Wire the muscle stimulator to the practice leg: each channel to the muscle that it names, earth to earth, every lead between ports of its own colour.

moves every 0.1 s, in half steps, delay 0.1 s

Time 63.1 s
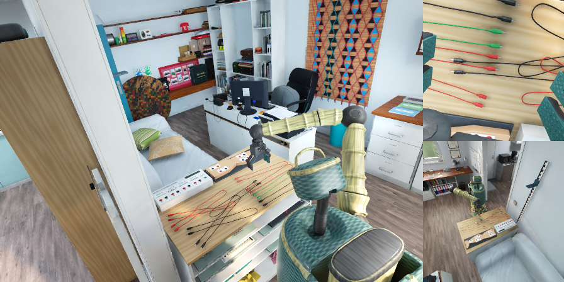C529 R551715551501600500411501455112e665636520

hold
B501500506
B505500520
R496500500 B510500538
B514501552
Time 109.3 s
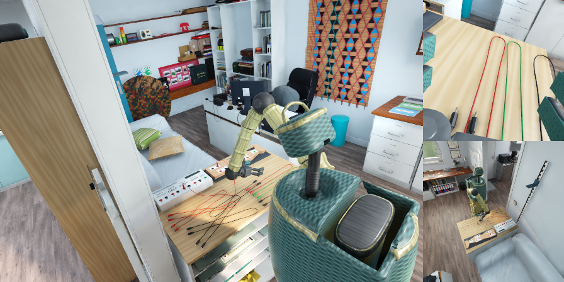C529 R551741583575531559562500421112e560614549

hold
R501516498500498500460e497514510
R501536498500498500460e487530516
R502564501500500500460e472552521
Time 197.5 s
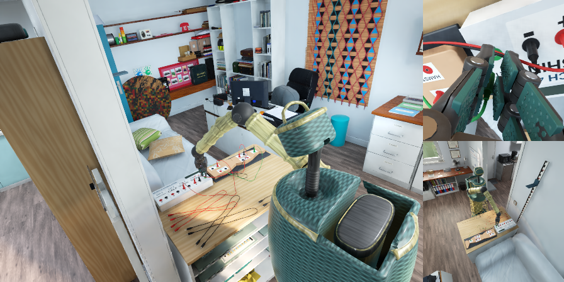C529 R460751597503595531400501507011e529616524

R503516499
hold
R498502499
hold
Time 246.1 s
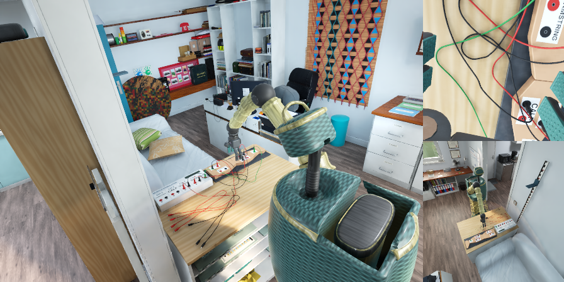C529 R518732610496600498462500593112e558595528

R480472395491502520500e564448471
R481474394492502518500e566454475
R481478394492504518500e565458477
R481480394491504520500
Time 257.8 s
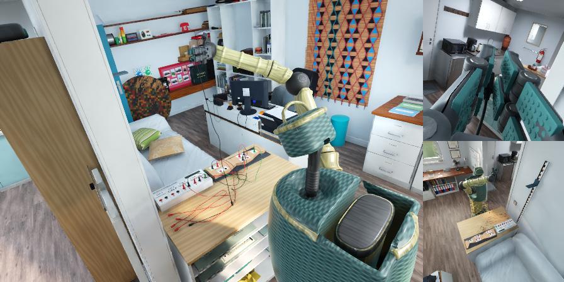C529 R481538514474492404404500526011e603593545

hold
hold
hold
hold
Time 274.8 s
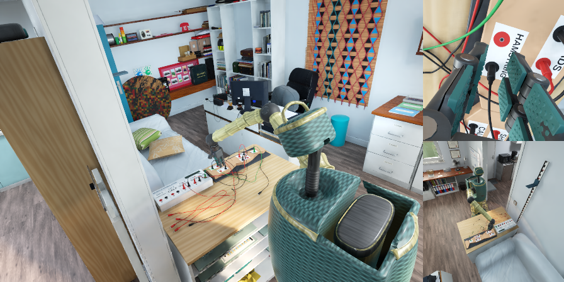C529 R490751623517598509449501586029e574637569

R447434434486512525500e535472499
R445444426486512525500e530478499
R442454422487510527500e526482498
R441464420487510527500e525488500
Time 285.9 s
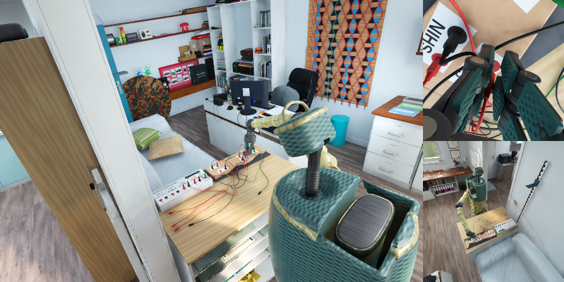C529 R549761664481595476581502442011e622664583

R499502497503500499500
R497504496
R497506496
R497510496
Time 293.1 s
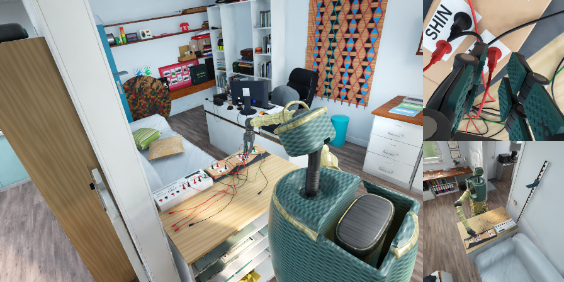C529 R547754661486597482584502446024e624659582

R446450436519468490500
R443462430519468490500
R440470426518468492500e481438480
R441476424517468494500
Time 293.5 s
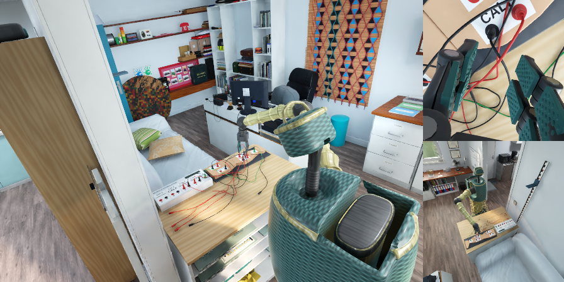C529 R535744647495600494595502468044e624645578

R441480424519468494500
R441484424518468496500
R440488423518468496500
R440490422519468499500
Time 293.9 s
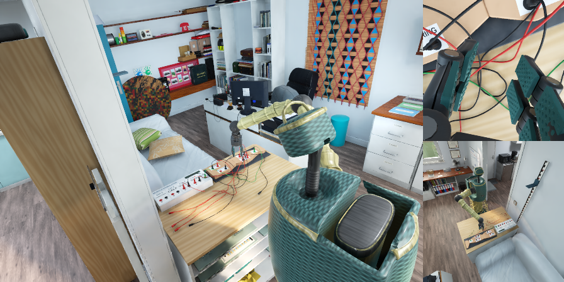C529 R523740631499600507600502492044e619633574

R440490422520468502500
R441492420520468502500
R443494421520470502500
R443498421519468503500
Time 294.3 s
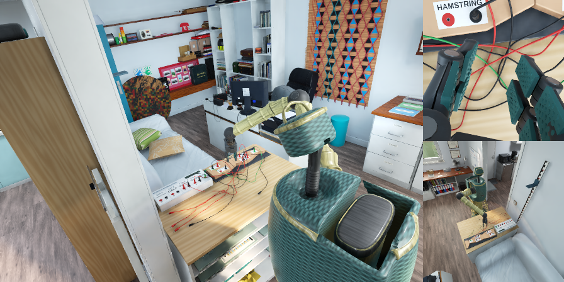C529 R510739614495597522599501517044e613624569

R443498421519468506500
R443500421518468508500
R444502419517468507500
R445504422518468508500
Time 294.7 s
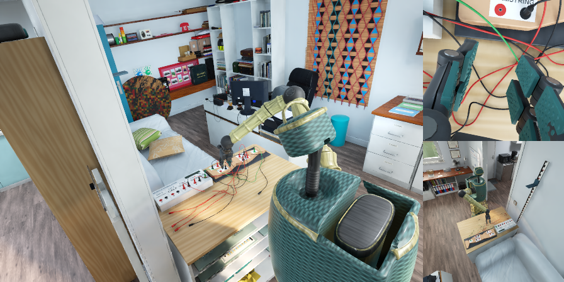C529 R498739597485593533592501540044e605616564

R445504422518468510500
R446504420517468511500
R448506421516468513500
R448510421514468512500
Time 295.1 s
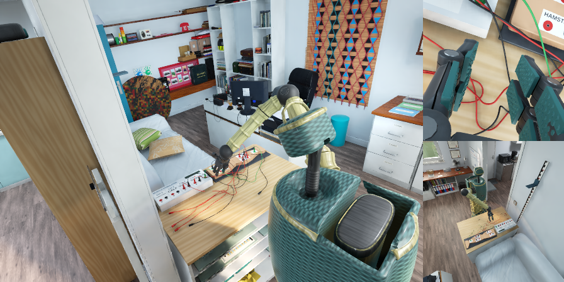C529 R486740579469586540580500561044e596611560

R448510421514468512500
R448510424515468515500
R448510424514468517500
R450512425511468517500
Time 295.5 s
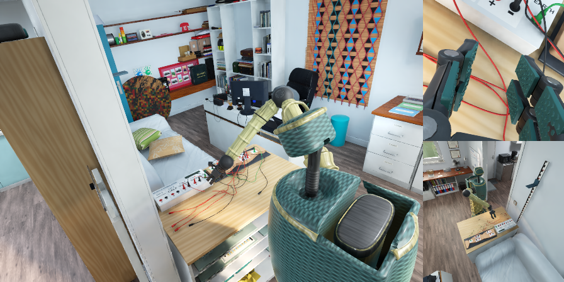C529 R475742562452578539563499578044e589614561

R450514425511468517500
R452516426510468519500
R451518427508466518500
R453520428507466520500
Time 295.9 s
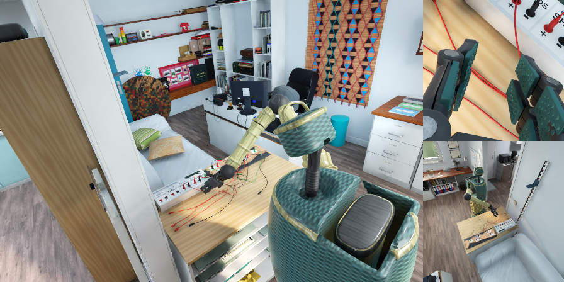C529 R464745545434568531543499591044e585626567

R450520429506468522500
R452522430505468521500
R452526430505468521500
R453528433505468521500
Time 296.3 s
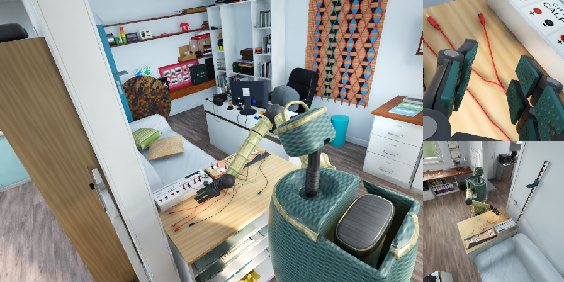C529 R453750529419557516519500598044e581643573

R453532435502466522500
R455536436500466521500
R458542440499468522500e495628518
R464544450497468521500
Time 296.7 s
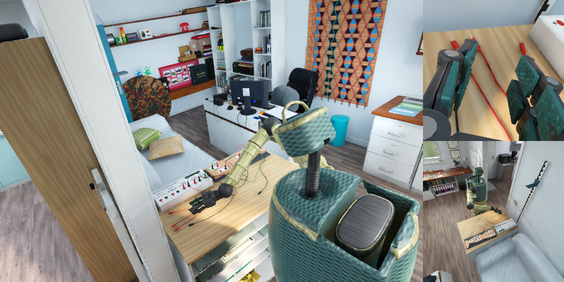C529 R443757514410544496495499600044e577665578

R472546464496468520500
R485538485498476517500
R496530498499486511500
R498516504
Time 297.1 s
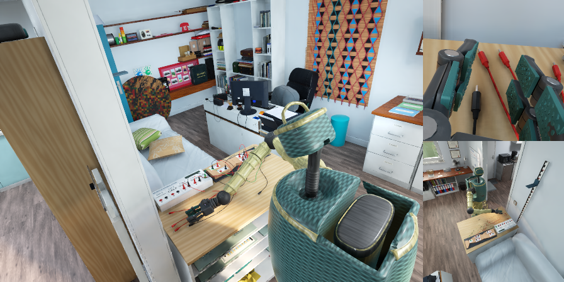C529 R438765507408532477475499597044e580691580

R499506502499498502500
hold
hold
hold
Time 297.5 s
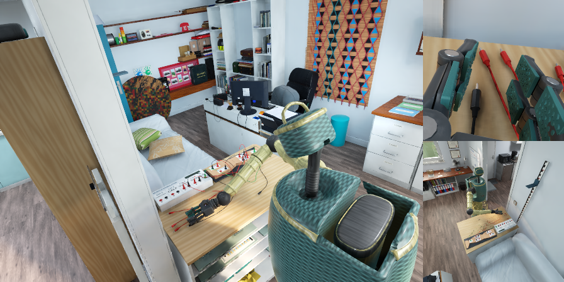C529 R438767507408531475474500596044e583697581

hold
R500502500
R502502501
hold
hold
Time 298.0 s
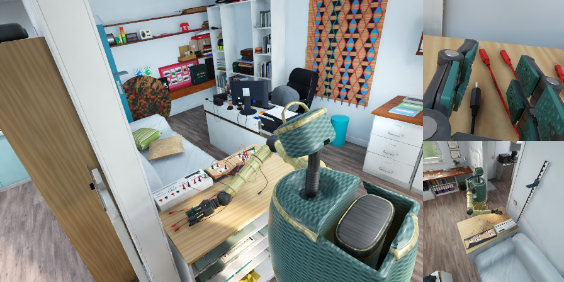C529 R439767508408531475474500596044e583698581

hold
R506512494499486502480
R510526490499474502500
R509532496500480500500
R503528499
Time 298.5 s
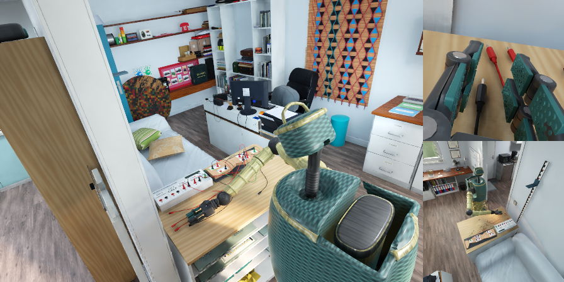C529 R440770507411530467465500594025e587705581

R498522499
R499518497
hold
R502504501
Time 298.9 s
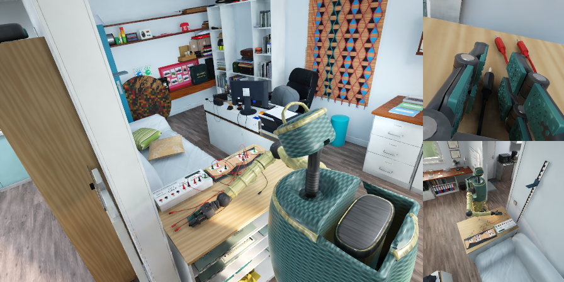C529 R440775506412530463462500592024e589711580

hold
hold
hold
R500504500500500500490
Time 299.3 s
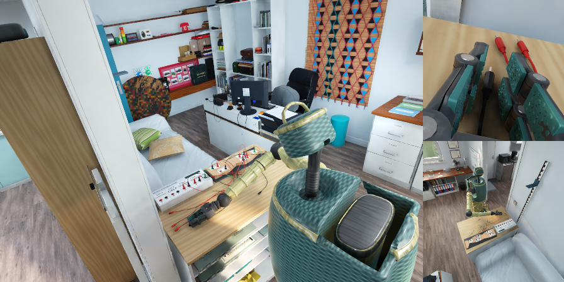C529 R440775506412530463462500592024e589713580

R500504500500500500490
R501504503501502498478
R500504500
R500504500501500498500
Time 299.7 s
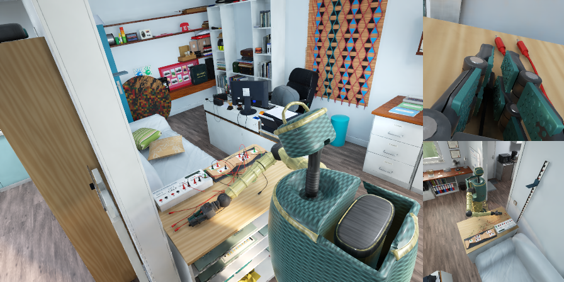C529 R440775506412529464462500592012e590713580

hold
hold
hold
R494490499503498495500
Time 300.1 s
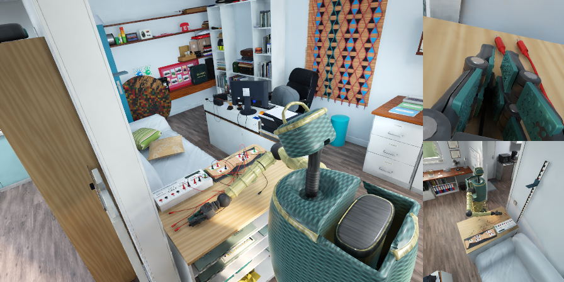C529 R440775506412529464462500592011e589713580

R488476498506496489500
R478462499507496483500
R472458501509494480500
R472456505510494478500
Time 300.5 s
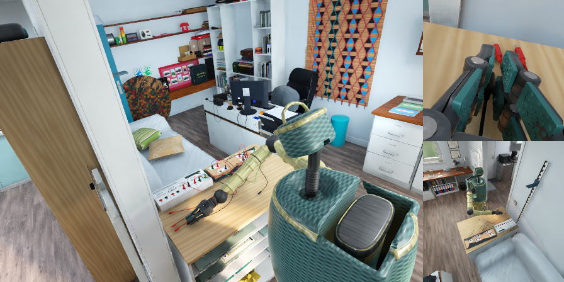C529 R437769506415538463459500591011e582698581

R468454512511494476500
R463452518512492475500
R456452522513490473500
R452450529516490470500
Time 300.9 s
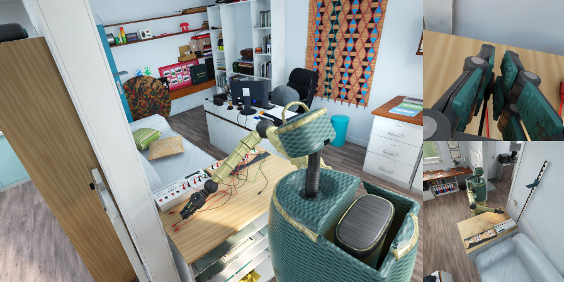C529 R430759510425554461454500589011e567666574

R450448536519490469500
R451450544519490469500
R452456549519490469500
R455462553520490468500e427434417
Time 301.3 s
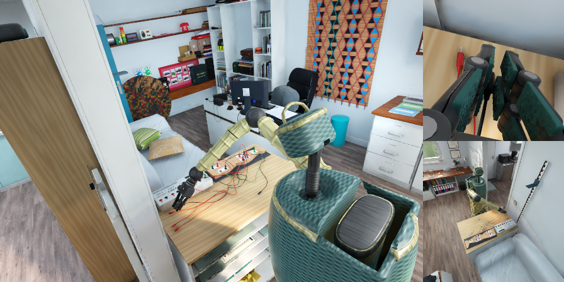C529 R419749519443574465447500585011e550638557

R457466556520490468500
R462470561521490470500
R468476562523490471500
R472478567523490471500
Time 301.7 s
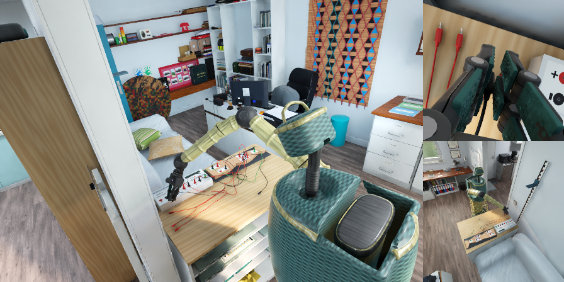C529 R411741532464589473441501581011e536628541

R476482569523490471500
R482490570523490471500e442532456
R487496573524490472500
R492502576523490474500
